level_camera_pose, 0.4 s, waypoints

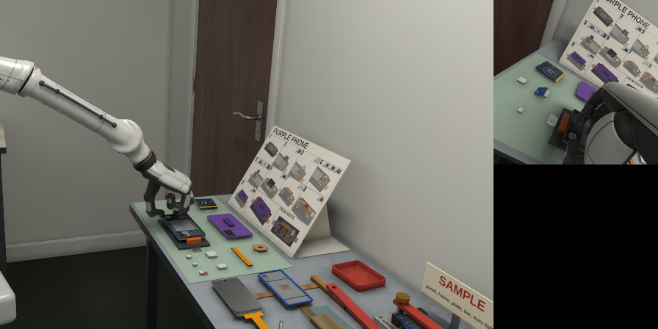R -181 585 1411, -3 100 8, 92 0 38, 10, tips 24 44 155, 25 89 157, 9 62 98, -14 59 84, -31 58 78. Base. Camera 1395, 2 28 96, 100 -8 0
R455646603497600508592500538010t500500500i500500500m500500500r500500500l500500500 B500500500

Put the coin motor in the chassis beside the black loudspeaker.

Ri500499500m500500505r500499509l501498507
